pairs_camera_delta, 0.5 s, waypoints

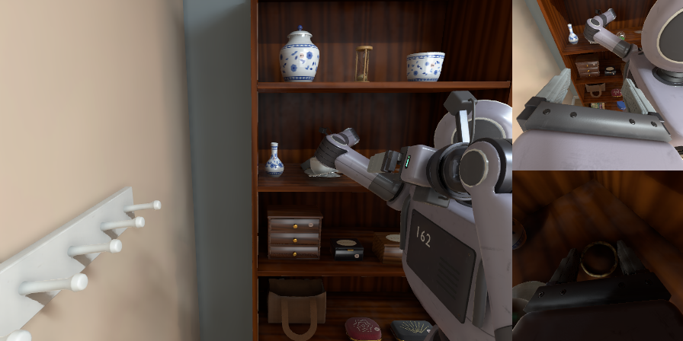R 220 -27 1280, -71 50 50, 46 -21 86, 69. L 250 4 504, 1 2 100, 96 28 -2, 94. Camera 275, 0 -98 -22

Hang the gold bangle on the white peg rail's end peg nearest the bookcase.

R: position x=+44 y=-42 z=-17 rotation rx=+4.1 ry=+0.5 rz=-1.9 grip=-10
